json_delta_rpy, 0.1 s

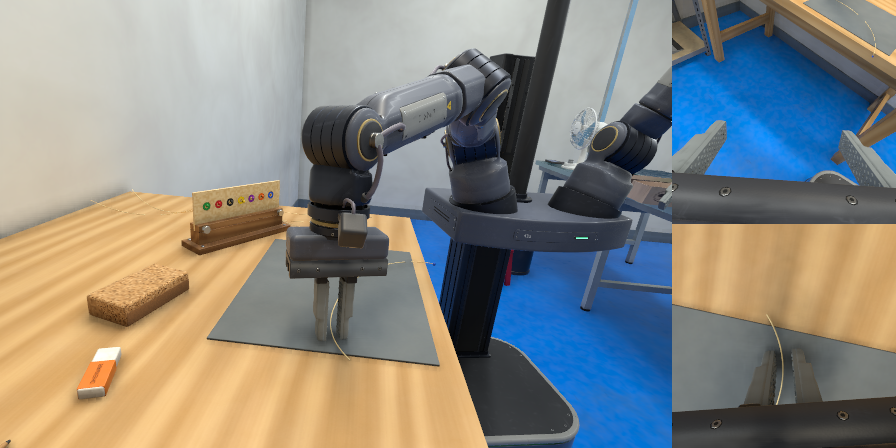R 569 -580 816, 9 1 -100, 11 -99 0, 15. L 408 77 937, 32 -73 -60, -88 -46 10, 110. Camera 963 -636 1077, -94 12 -31, 11 99 7

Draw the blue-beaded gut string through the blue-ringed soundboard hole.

{"right": {"rotation": {"roll": -0.1, "pitch": -0.2, "yaw": 0.0}}}
